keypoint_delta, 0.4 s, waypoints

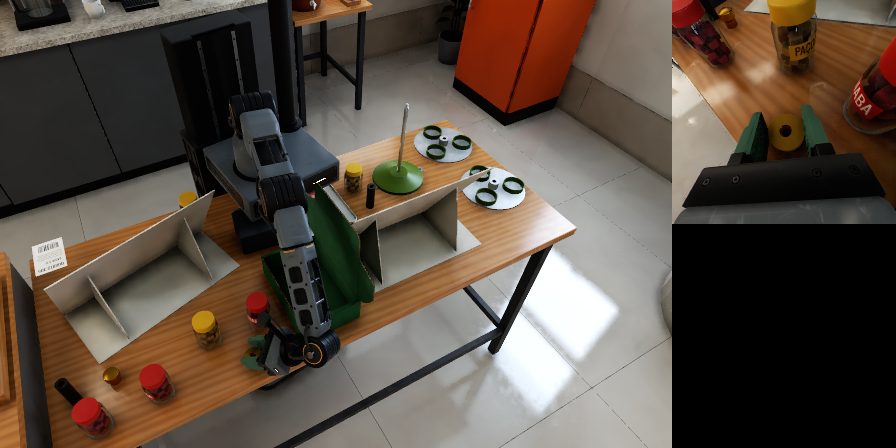R -193 1031 554, -87 47 18, 20 0 98, 42. Base. Camera 1864, 0 73 69, 100 0 0

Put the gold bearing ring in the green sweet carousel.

R490406500502500497493500479 B500500500
